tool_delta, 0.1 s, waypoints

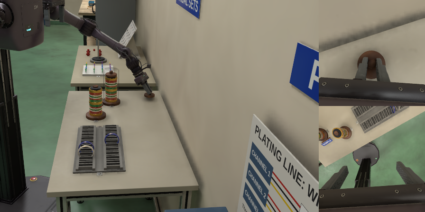R -455 310 1662, 0 100 0, -26 0 -96, 110. L -21 817 2171, 55 82 -17, -29 0 -96, 18. Base. Camera 858, 2 39 92, 100 -5 0

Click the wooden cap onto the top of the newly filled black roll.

R499500500500500500500 L527500460500500500491 B500501500
